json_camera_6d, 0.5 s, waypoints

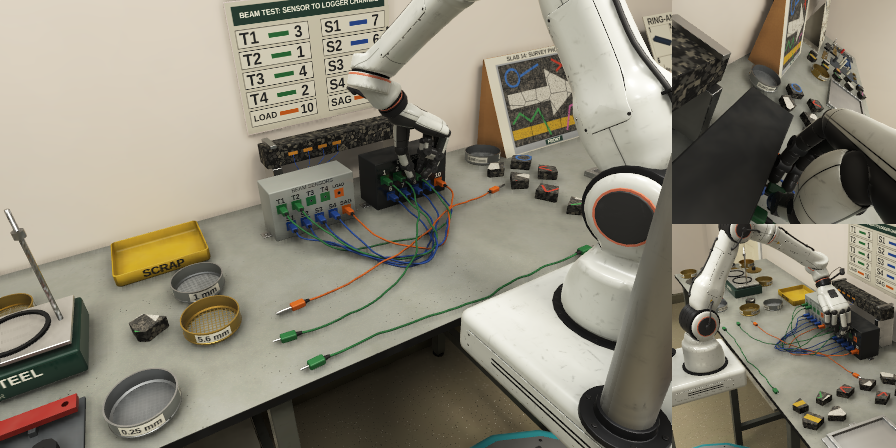R 198 -129 1107, 7 85 52, 90 -28 34, 9, tips 21 51 177, 34 81 178, 9 82 178, -15 60 80, -31 60 72. Base. Camera 539, -9 -87 -49
{"arm": {"position": [0.198, -0.129, 1.107], "rotation": [-0.434, -0.442, 0.785, 0.898, -0.279, 0.339], "gripper": 0.009, "thumb": [0.021, 0.051, 0.177], "index": [0.034, 0.081, 0.178], "middle": [0.009, 0.082, 0.178], "ring": [-0.015, 0.060, 0.080], "little": [-0.031, 0.060, 0.072]}, "base": [0.000, 0.000, 0.000]}

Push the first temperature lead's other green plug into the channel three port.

{"arm": {"position": [0.195, -0.133, 1.113], "rotation": [-0.433, -0.444, 0.784, 0.899, -0.279, 0.338], "gripper": 0.000, "thumb": [0.025, 0.080, 0.165], "index": [0.031, 0.067, 0.173], "middle": [0.008, 0.069, 0.172], "ring": [-0.015, 0.060, 0.079], "little": [-0.031, 0.060, 0.072]}, "base": [0.000, 0.000, 0.000]}
